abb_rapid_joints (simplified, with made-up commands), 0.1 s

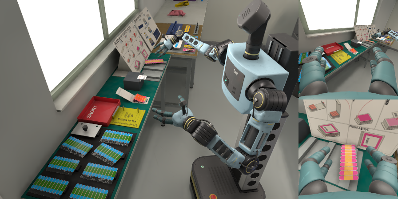R joints -20 54 58 67 88 -67 35, 385 -733 900, 82 -3 -57, -4 -100 0, 84, tips 19 -50 131, 19 50 131, -19 50 131, -19 -50 131. L joints 12 14 17 127 -93 85 -122, 451 145 1061, 42 -90 -12, -90 -43 7, 112, tips 19 66 131, 19 -66 131, -19 -66 131, -19 66 131. Torso joints 630. Base. Camera 591 891 1675, -6 -80 -60, -99 11 -3
T_ROB_R: MoveAbsJ [-19.9,54.4,58.2,66.7,88.3,-67.1,35.4], v10, fine, tool0;
T_ROB_R: g_MoveTo 84.1;
T_ROB_R: Set_thumb [18.7,-50.2,131.3];
T_ROB_R: Set_index [18.6,50.1,130.9];
T_ROB_R: Set_middle [-18.6,50.1,130.6];
T_ROB_R: Set_ring [-18.6,-50.3,131.1];
T_ROB_L: MoveAbsJ [11.9,13.9,16.9,127.1,-92.5,84.9,-122.3], v10, fine, tool0;
T_ROB_L: g_MoveTo 111.7;
T_ROB_L: Set_thumb [18.6,66.1,131.0];
T_ROB_L: Set_index [18.6,-66.1,131.0];
T_ROB_L: Set_middle [-18.6,-66.1,131.0];
T_ROB_L: Set_ring [-18.6,66.2,131.0];
Set_torso [630.3];
Set_base [0.0,0.0,0.0];

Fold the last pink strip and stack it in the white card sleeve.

T_ROB_R: MoveAbsJ [-15.5,54.0,52.2,62.2,88.7,-63.8,31.9], v300, fine, tool0;
T_ROB_R: g_MoveTo 84.2;
T_ROB_R: Set_thumb [18.7,-49.8,130.5];
T_ROB_R: Set_index [18.6,49.7,130.7];
T_ROB_R: Set_middle [-18.6,50.4,130.6];
T_ROB_R: Set_ring [-18.6,-49.6,130.7];
Set_base [0.0,-0.1,0.0];
